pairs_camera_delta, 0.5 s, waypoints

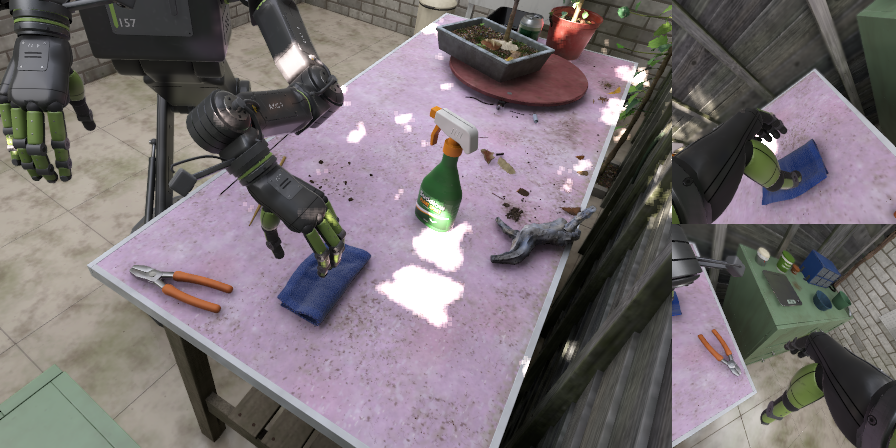R -356 -106 628, -6 72 69, 6 69 -72, 96, tips 15 -12 123, 21 106 124, 4 106 125, -13 107 122, -28 104 102. L -51 51 671, 9 77 63, -87 -25 42, 63, tips 15 -8 124, 21 -86 125, 4 -86 125, -12 -87 122, -28 -89 109. Camera 609, 6 -72 -69

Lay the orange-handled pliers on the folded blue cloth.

R: position x=+1 y=-6 z=-6 | L: position x=+1 y=-6 z=-6 grip=+1 thumb thumb_x=+0 thumb_y=+0 thumb_z=+0 index index_x=+0 index_y=+0 index_z=+0 ring ring_x=+0 ring_y=+0 ring_z=+0 little little_x=+0 little_y=+0 little_z=+0
